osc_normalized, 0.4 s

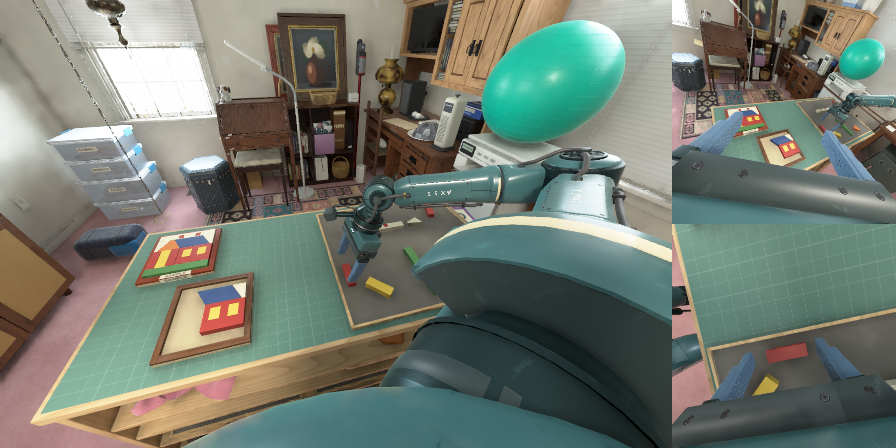R 352 -341 924, 15 26 -95, 88 -47 1, 83. L 466 191 1246, 42 -85 -33, -88 -46 8, 110. Base. Head -43 39. Camera 92 -59 1361, 57 -53 -63, -68 -73 0

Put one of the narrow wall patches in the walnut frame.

[-0.003, 0.000, -0.016, 0.000, 0.000, 0.000, -0.51, 0.000, 0.000, 0.000, 0.000, 0.000, 0.000, -1.00, 0.000, 0.000, 0.000, 0.000, 0.000]
